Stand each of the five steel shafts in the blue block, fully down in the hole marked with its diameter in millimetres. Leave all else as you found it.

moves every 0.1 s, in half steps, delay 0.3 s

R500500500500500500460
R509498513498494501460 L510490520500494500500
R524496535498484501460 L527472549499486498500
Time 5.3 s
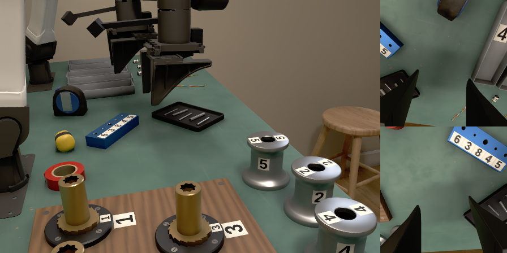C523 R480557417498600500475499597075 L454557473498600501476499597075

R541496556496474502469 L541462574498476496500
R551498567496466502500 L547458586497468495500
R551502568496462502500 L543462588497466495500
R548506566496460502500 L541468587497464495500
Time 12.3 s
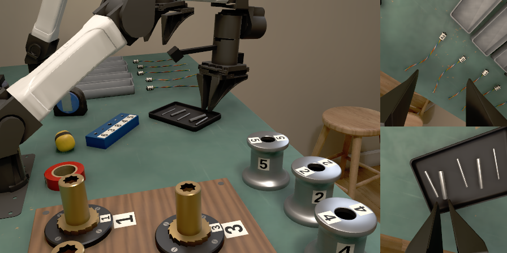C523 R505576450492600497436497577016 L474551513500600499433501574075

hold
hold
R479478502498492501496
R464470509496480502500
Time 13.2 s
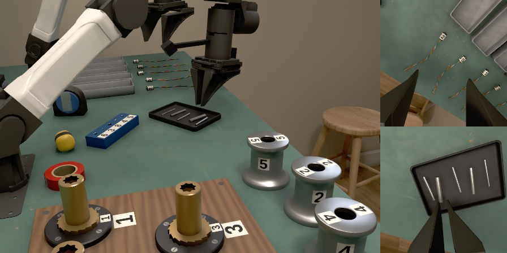C523 R501573452492600496431497572012 L474551513500600499433500574075

R488506495
hold
hold
R490516494492498506500
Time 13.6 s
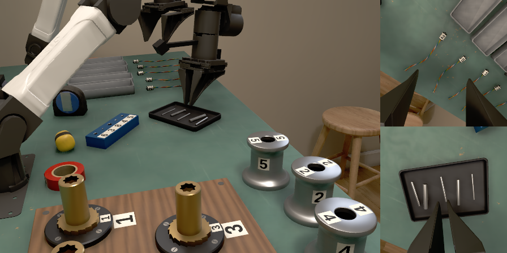C523 R495574454490599492423497564012 L474551513500600499433501574075

R488528495488498508500
R488536495488500508500
R490534494489500505500
R493524495
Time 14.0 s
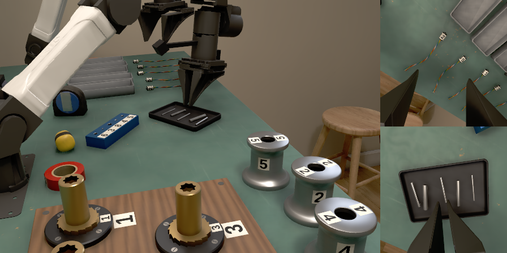C523 R495575454489599491423497563012 L474551513500600499433501574075

R493518495
R494516496
R496516495495500503488
hold
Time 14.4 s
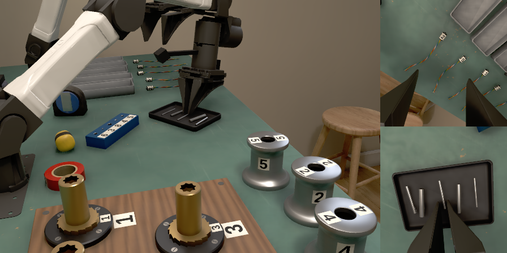C523 R494580454487598487423498563012 L474551513500600499433501574075

hold
hold
hold
hold
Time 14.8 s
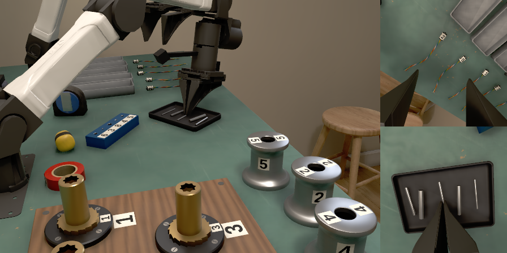C523 R494580454486598487423498563003 L474551513500600499433501574075

R494480496501506493500
R488452493507510483500
R479434490514516473500
R476428492518520464500
R477438494519522462500
R473454491518522464500
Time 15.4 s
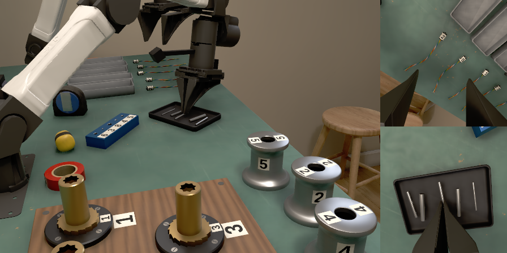C523 R492577452489599488425500567003 L474551513500600499433501574075

R470468488517522467500
R466478485516522470500
R465480484515522468500
R467478483515522468500
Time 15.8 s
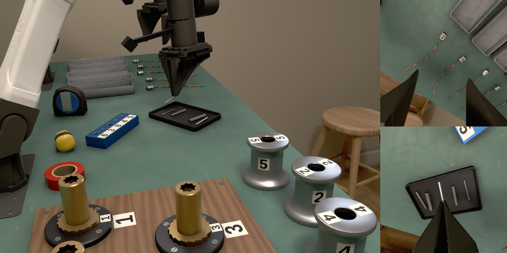C523 R487567451511599500436507577003 L474551513500600499433501574075

R468478485517522467500
R469480486519522466500
R468484485518522464500
R468486485516522465500
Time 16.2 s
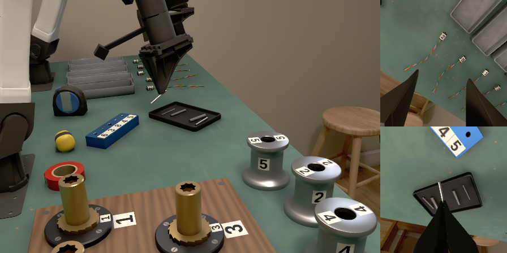C523 R481563448530595506449510586003 L474551513500600499433501574075

R465490484517522467500
R463492485517522467500
R461496484517522467500
R458500483517522467500
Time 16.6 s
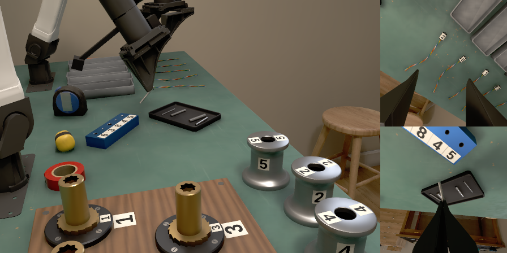C523 R475561445550586510464510593003 L474551513500600499433501574075

R455508477517522467500
R455514476515520468500
R461520484510514475500
R472522494505508484500
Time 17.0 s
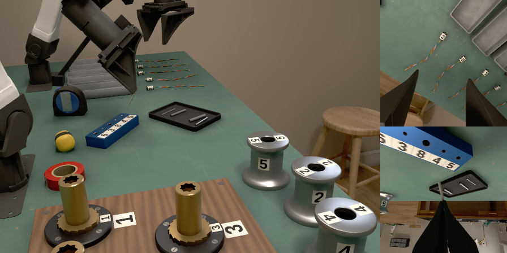C523 R466561442567573510479506598003 L474551513500600499433501574075

R485516496
hold
hold
hold
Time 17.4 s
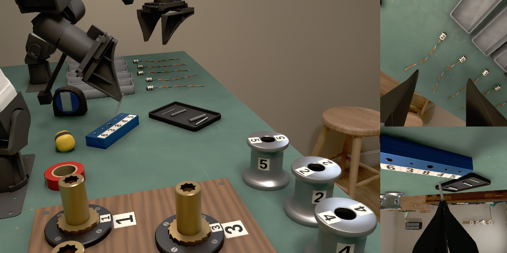C523 R459564439577563508488502599003 L475551513500600499433501574075

R494512505512500501500
R489516514524500504500
R493518512521500503500
R499514507511502499500
R500510504504502498500
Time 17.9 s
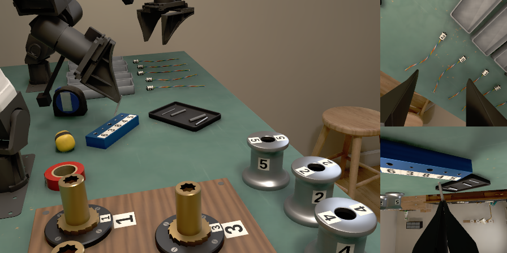C523 R459564439577563508488502599003 L475551513500600499433501574075

hold
hold
R502506499499502498500
R502508499499504498500
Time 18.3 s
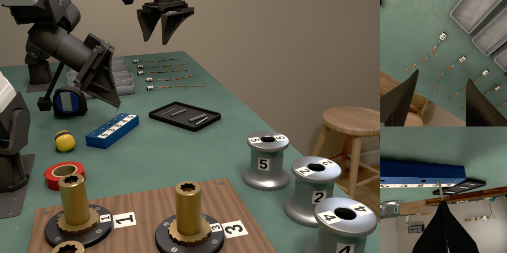C523 R458567441577562514489492599003 L474551513500600499433501574075

R505510497498506496500
R508512498
hold
R502508499499502498500
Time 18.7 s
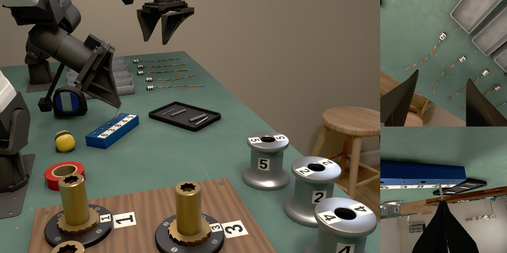C523 R458568441577562513490492599003 L475551513500600499433501574075

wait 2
R499512494496500502509
R496516493495500503509
R492518493496498497509
R493518490496498493509
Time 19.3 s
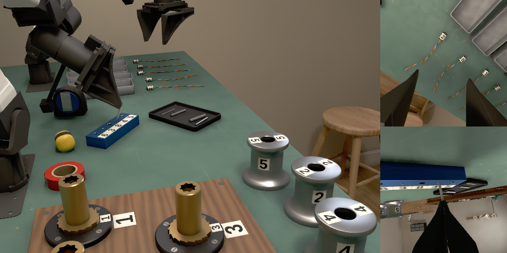C523 R459568441578561512491492599003 L475551513500600499433501574075

R490518489496498488509
R488516490496498488509
R485512492497498495509
R482508495498498501509
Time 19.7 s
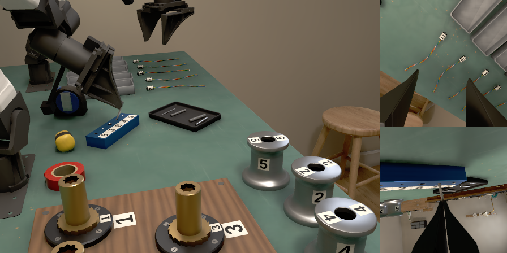C523 R459568441580559512491492599004 L475551513500600499433501574075

R479508495497498504509
R478506495499498503509
R480506496499498503509
R486504498499498503509
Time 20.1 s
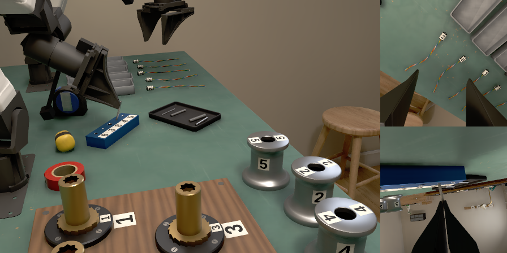C523 R457568441584553513491491599004 L475551513500600499433501574075

R493502499498500501509
hold
R496500500500500500500
hold
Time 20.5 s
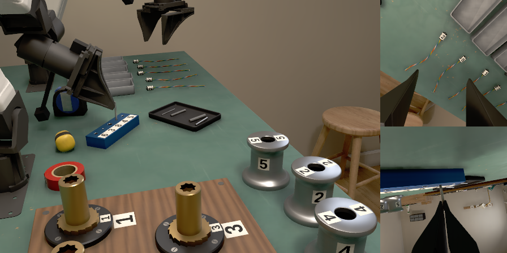C523 R455568441584553513490490599004 L475551513500600499433501574075

hold
hold
R497508499498500501500
R497518495
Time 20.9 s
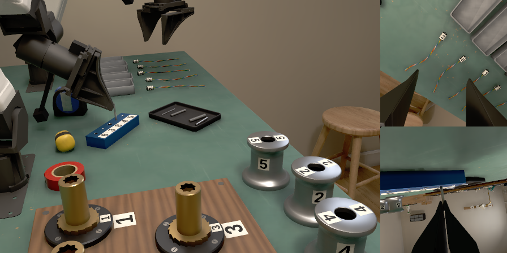C523 R454569440583554513490491599004 L475551513500600499433501574075

R501520493
R505520491496500500500
R503520492496500500509
R502518495
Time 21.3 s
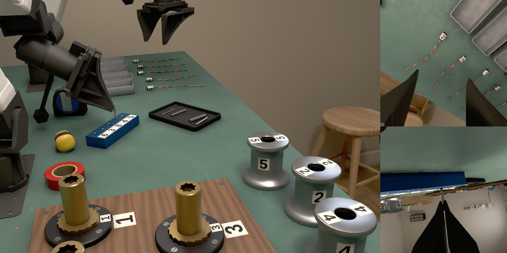C523 R454570440584553513491491599004 L475551513500600499433501574075

R502514495
hold
hold
hold
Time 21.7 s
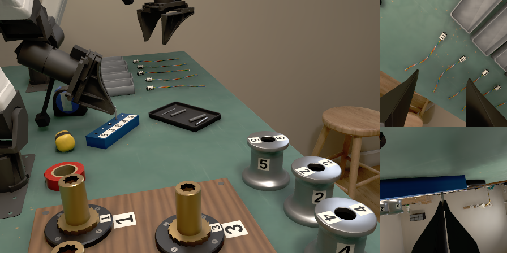C523 R455571440584553513491491599004 L475551513500600499433501574075

hold
R499514494495500503510
hold
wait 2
R503492496498498505500
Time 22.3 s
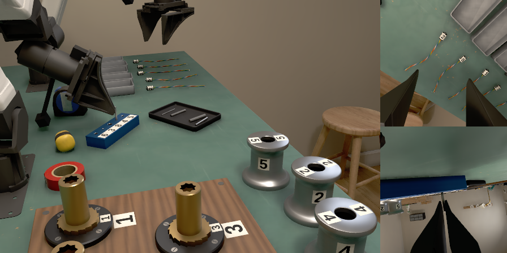C523 R455572440584553513491491599014 L475551513500600499433501574075

R508462503496496511500
R513440509494490519500
R520430517492484524500
R527442518488480530500
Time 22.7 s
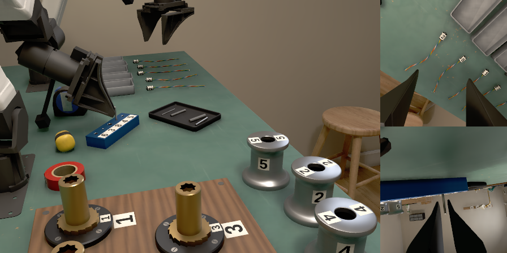C523 R455572440584553512490493599014 L475551513500600499433501574075

R536462518483480533500
R539476521482480536500
R541486520482482536500
R540490518484482535500
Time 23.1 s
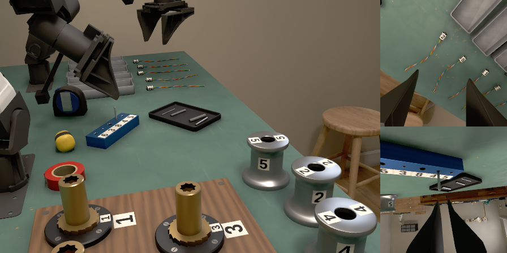C523 R458563442576563515484496599014 L475551513500600499433501574075

R541496515483482533500
R539502516483480533500
R538506519482480536500
R538510519482482536500
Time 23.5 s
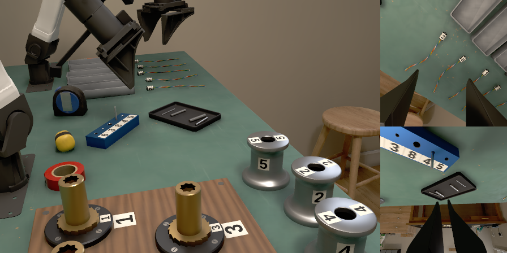C523 R467559446556581516469502595014 L475551513500600499433501574075

R540512518482482536500
R539516516484480535500
R539518516484480535500
R540522518484480535500
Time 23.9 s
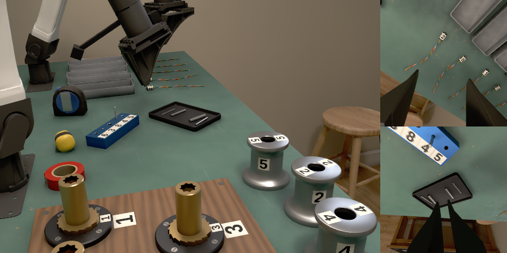C523 R474559450536592513457504590014 L475551513500600499433501574075

R540528518482480536500
R540534518482480536500
R541542520482480536500
R536548518485484532500
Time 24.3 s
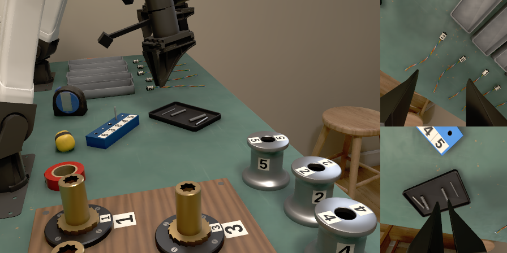C523 R482562454515599507445503583014 L475551513500600499433501574075

R526552512487488524500
R513544503491494518500
R504526500
R502512499
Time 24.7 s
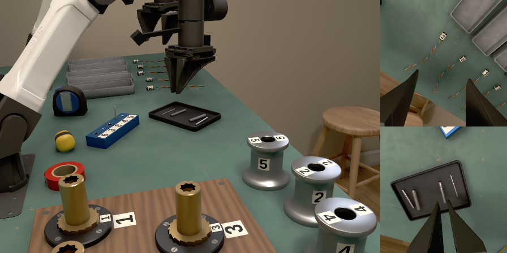C523 R490569459495600498435498576014 L475551513500600499433501574075

hold
hold
R502514499498500505500
R508526503497500508500
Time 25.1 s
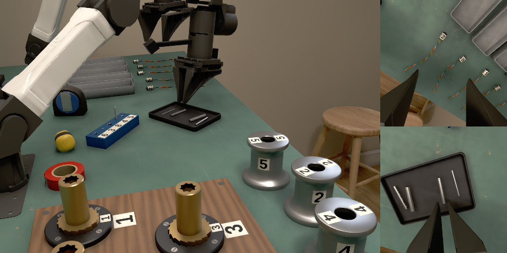C523 R492575460489599494433497574014 L475551513500600499433501574075

R505534502495500509500
R500532496
R492520488
R495512489
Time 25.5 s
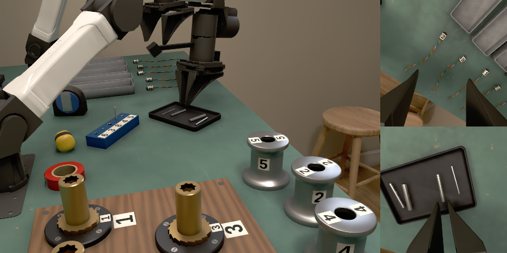C523 R494578461489599495433496574014 L475551513500600499433501574075

R494512487497500508486
hold
hold
hold
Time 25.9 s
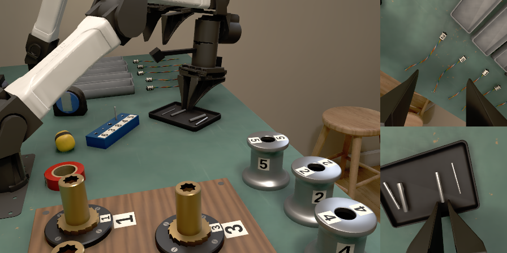C523 R494580461488599494433496574013 L475551513500600499433501574075

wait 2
R495512489495500507510
R495512489495500507509
hold
R491510487495500507500
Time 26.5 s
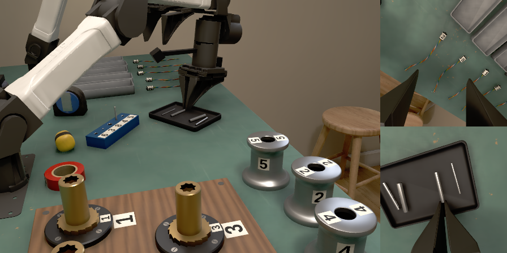C523 R494580461487599495433496574005 L475551513500600499433501574075

R495502489495500504500
R499488494500500500500
R501482497502500499500
R500482496
R498490492501500502500
R494504492497500504500
R493510490495500504500
R495512489
R495512489496500506486
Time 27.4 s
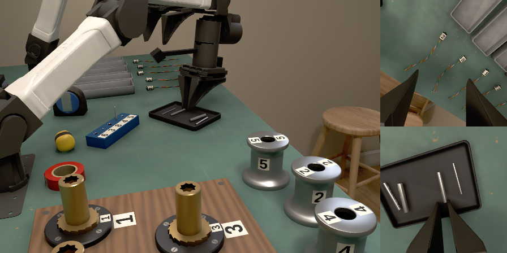C523 R494580462488599495433496574014 L475551513500600499433501574075

hold
hold
hold
hold
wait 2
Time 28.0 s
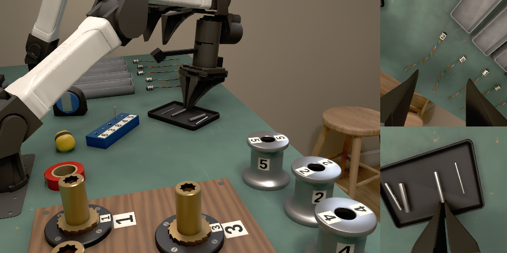C523 R494580461488599495433495574005 L475551513500600499433501574075

hold
R493512490495500504510
R493512490495500504508
R495512489
